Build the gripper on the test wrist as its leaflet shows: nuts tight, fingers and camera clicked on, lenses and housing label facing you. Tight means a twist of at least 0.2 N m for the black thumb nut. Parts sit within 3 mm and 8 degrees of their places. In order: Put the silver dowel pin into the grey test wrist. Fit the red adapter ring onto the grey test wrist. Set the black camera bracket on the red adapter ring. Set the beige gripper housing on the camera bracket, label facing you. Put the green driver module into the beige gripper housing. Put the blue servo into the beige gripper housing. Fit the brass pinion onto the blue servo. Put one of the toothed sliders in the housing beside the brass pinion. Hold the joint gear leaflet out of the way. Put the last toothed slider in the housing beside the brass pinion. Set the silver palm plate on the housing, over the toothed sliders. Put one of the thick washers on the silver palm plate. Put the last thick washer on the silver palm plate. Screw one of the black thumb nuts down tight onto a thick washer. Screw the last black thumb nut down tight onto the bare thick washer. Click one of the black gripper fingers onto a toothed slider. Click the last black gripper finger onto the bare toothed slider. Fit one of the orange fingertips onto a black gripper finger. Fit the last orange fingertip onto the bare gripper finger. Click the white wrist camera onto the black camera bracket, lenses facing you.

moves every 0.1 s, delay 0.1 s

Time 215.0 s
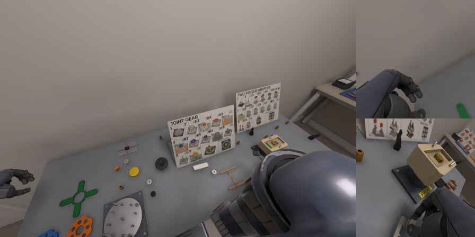C546 R624672318500600500573500569000t515536624i516557625m506544572r490540563l479539557e543634258 L364616282492598515549517415018t515470624i524436625m506437626r490460566l479461559e417628218 E480546

Rm500500497l500500498
R500498499m500500497r500500497l500500498
R500494499m500500497r500500497l500500498
R500487499
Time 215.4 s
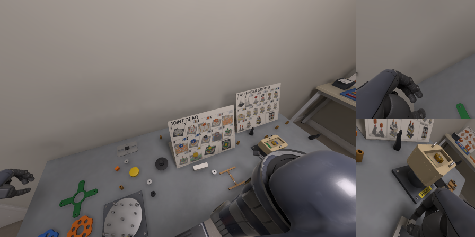C546 R624672318500600500573500569000t515537625i516557626m506544568r490540560l479539554e543634258 L364616282491598515549517415018t515470624i524436625m506437626r490460566l479461559e417628218 E480546

R501476499m500500497r500501498l500501499
R501467499
R501459500
R502454501r499501499l500501499
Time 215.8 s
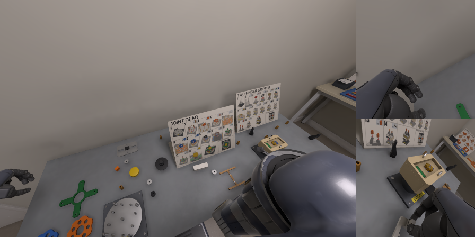C546 R624660318500600500573500568000t515537625i516557626m507544565r490541558l479540553e544634259 L364616282491598515549517415018t515470624i524436625m506437626r490460566l479461559e417628218 E480546

R509454507501503501500
R516459514503506503500e537495518
R524470522505509504500e540492519
R531480528506511505500
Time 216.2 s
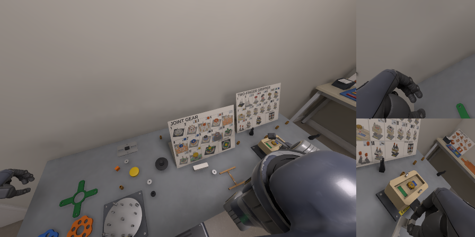C546 R629641323498600504577499564000t515537625i516557626m507544565r490542557l478541552e556633265 L364616282492598515549517415018t515470624i524436625m506437626r490460566l479461559e417628218 E480546

R533485532507512505500
R534487532507513504500
R533489531507513503500
R531491529507512503500
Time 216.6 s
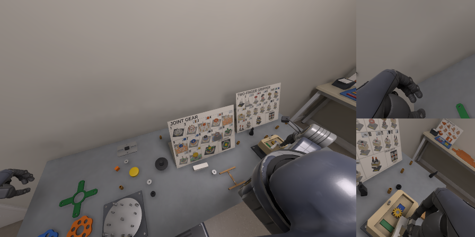C546 R643635337492599514588500548000t515537625i516557626m507544565r490542557l478541552e571627275 L363616282491598515549517415018t515470624i524436625m506437626r490460566l479461559e416628217 E480546

R525499524507510502500
R519508518505508501500
R512515511503505501500
R506516505502502500500
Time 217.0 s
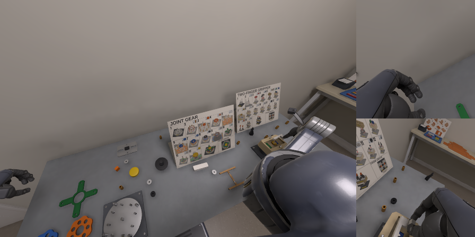C546 R653636348491597523593500536000t515537625i516557626m507544565r490542557l478541552e578622283 L363616282491598515549517415018t515470624i524436625m506437626r490460566l479461559e416628217 E480546

R502515501
R500511499
R500506498
hold
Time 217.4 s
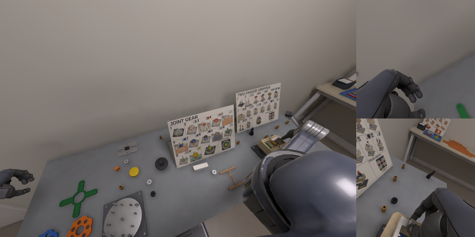C546 R654642349491597524594500535000t515537625i516557626m507544565r490542557l478541552e577622282 L364616282491598515549517415018t515470624i524436625m506437626r490460566l479461559e416628217 E480546

R499500499500501500500
hold
hold
hold
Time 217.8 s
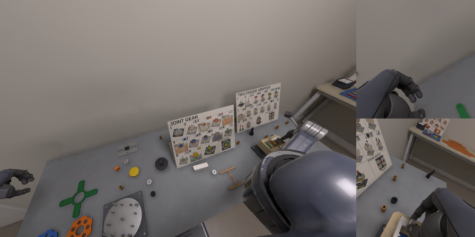C546 R654642349491597524594500534000t515537625i516557626m507544565r490542557l478541552e577623282 L363616282491598515549517415018t515470624i524436625m506437626r490460566l479461559e416628217 E480546

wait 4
R499501498502501500500
R499502497503502500500
R499503497502502501500
R499502498502502501500
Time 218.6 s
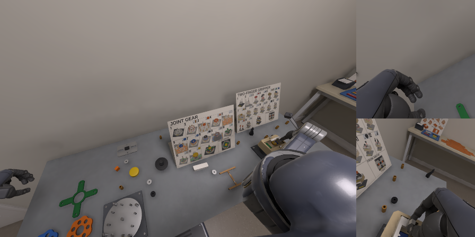C546 R654643349492596527595499532000t515537625i516557626m507544565r490542557l478541552e576623282 L363616282491598515549517415018t515470624i524436625m506437626r490460566l479461559e416628217 E480546

R499502499
R500502499
hold
R500501498
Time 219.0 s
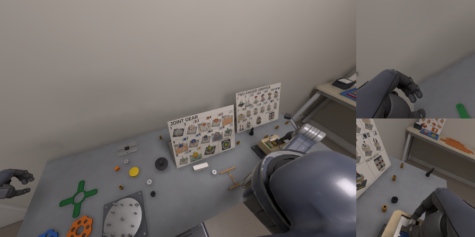C546 R654644349491596528595500531000t515537625i516557626m507544565r490542557l478541552e575624281 L363616282491598515549517415018t515470624i524436625m506437626r490460566l479461559e416628217 E480546

R500500497
R500499498499500499500
R500498500495500498500
R499497503490500496500
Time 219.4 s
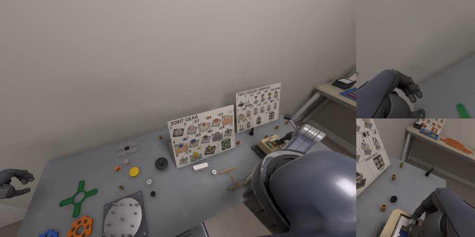C546 R654645348492596527595499531000t515537625i516557626m507544565r490542557l478541552e575624281 L363616282491598515549517415018t515470624i524436625m506437626r490460566l479461559e416628217 E480546

R498497504488500495500
R498498504489500496500
R498499503490500497500
R499500502492500497500
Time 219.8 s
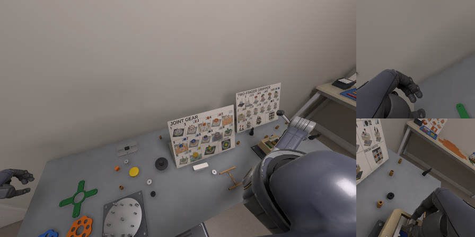C546 R653644349498599510595499531000t515537625i516557626m507544565r490542557l478541552e577622284 L364616282491598515549517415018t515470624i524436625m506437626r490460566l479461559e416628217 E480546

R499500501496500498500
hold
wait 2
R500500499
R500501499
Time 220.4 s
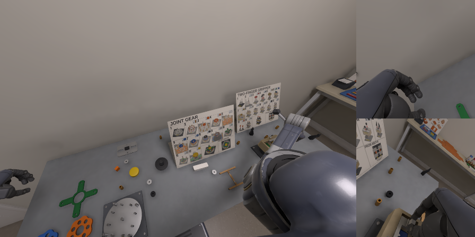C546 R653644350500600505595498531000t515537625i516557626m507544565r490542557l478541552e577621286 L364616282491598515549517415018t515470624i524436625m506437626r490460566l479461559e416628217 E480546

R500501499
R500501499
R500501499
hold
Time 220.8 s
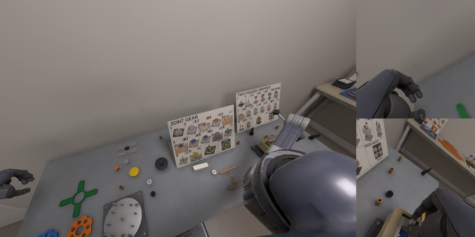C546 R653645350500600505595498531000t515537625i516557626m507544565r490542557l478541552e577621286 L364616282491598515549517415018t515470624i524436625m506437626r490460566l479461559e416628217 E480546

hold
hold
R500500498
hold
hold
